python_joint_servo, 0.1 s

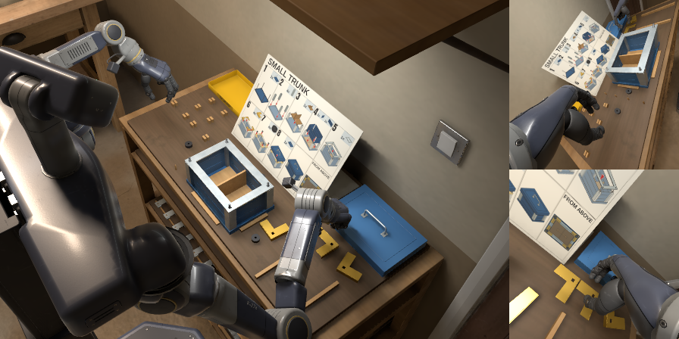R joints 34 48 -71 81 29 -69 33, 579 -134 76, -8 1 -100, 99 10 -8, 33, tips 15 23 124, 24 71 125, 6 71 125, -10 40 66, -22 39 60. L joints 94 85 -88 85 115 -68 -56, 416 453 219, 0 -1 -100, -76 65 0, 33, tips 15 -22 124, 24 -70 125, 6 -71 125, -10 -40 66, -21 -39 60. Torso joints 653. Base. Camera -33 -646 1222, 38 53 -76, 81 -59 0
right.servo_j([0.592, 0.842, -1.237, 1.406, 0.508, -1.208, 0.572])
right.gripper.move(0.033)
right.move_thumb(0.015, 0.023, 0.124)
right.move_index(0.024, 0.071, 0.125)
right.move_middle(0.006, 0.071, 0.125)
right.move_ring(-0.010, 0.040, 0.066)
right.move_little(-0.022, 0.039, 0.060)
left.servo_j([1.648, 1.491, -1.544, 1.481, 2.013, -1.191, -0.972])
left.gripper.move(0.033)
left.move_thumb(0.015, -0.022, 0.124)
left.move_index(0.024, -0.070, 0.125)
left.move_middle(0.006, -0.071, 0.125)
left.move_ring(-0.010, -0.040, 0.066)
left.move_little(-0.021, -0.039, 0.060)
torso.move(0.653)
base.move(0.000, 0.000, 0.000)

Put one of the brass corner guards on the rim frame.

right.servo_j([0.572, 0.835, -1.236, 1.364, 0.447, -1.215, 0.652])
right.move_ring(-0.010, 0.040, 0.065)
right.move_little(-0.021, 0.039, 0.060)
left.servo_j([1.648, 1.489, -1.548, 1.482, 2.009, -1.186, -0.970])
torso.move(0.654)
